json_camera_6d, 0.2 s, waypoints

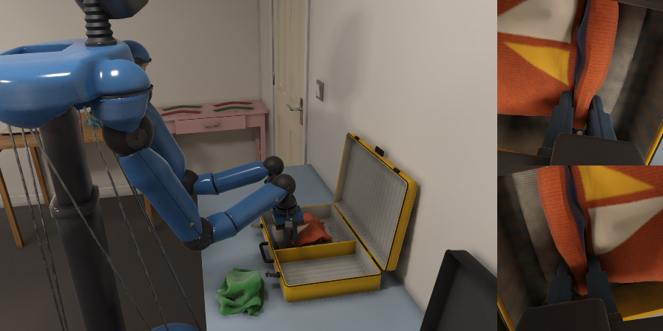R 145 258 1360, 15 87 47, 97 -21 8, 18. L 124 209 1474, 17 92 35, -98 20 -7, 18. Base. Camera 831, -4 -92 -40
{"right": {"position": [0.145, 0.258, 1.360], "rotation": [-0.173, -0.444, 0.879, 0.974, -0.212, 0.084], "gripper": 0.018}, "left": {"position": [0.124, 0.209, 1.474], "rotation": [0.138, 0.329, -0.934, -0.976, 0.203, -0.073], "gripper": 0.018}, "base": [0.000, 0.000, 0.000]}

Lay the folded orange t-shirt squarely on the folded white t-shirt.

{"right": {"position": [0.148, 0.258, 1.361], "rotation": [-0.172, -0.444, 0.879, 0.974, -0.210, 0.084], "gripper": 0.009}, "left": {"position": [0.128, 0.209, 1.475], "rotation": [0.138, 0.330, -0.934, -0.976, 0.204, -0.072], "gripper": 0.009}, "base": [0.000, 0.000, 0.000]}
